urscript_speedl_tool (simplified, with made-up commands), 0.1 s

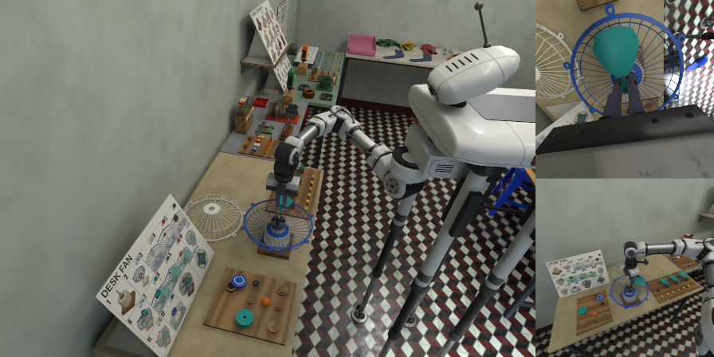R 93 850 960, 0 100 0, 98 0 -21, 13. Base. Camera 1044, 3 61 79, 100 -5 0

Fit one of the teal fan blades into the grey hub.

speedl(in_tool([-0.001, 0.000, 0.041, 0.00, 0.00, 0.00]), a=5)
rq_move(254)
set_base([0.000, 0.000, 0.00])
